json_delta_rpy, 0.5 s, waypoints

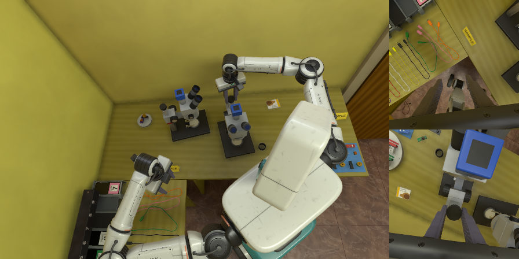R 533 -206 266, 0 0 -100, 32 95 0, 36. L 340 279 329, 0 0 -100, 50 -87 0, 60. Base. Camera 8 197 1240, 45 -14 -88, -56 -81 -16

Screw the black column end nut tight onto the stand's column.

{"right": {"position": {"x": 0.3, "y": 1.0, "z": -1.3}, "rotation": {"roll": 0.0, "pitch": 0.0, "yaw": -65.0}, "grip": 0.25}, "left": {"position": {"x": 0.1, "y": 0.3, "z": -0.4}}}
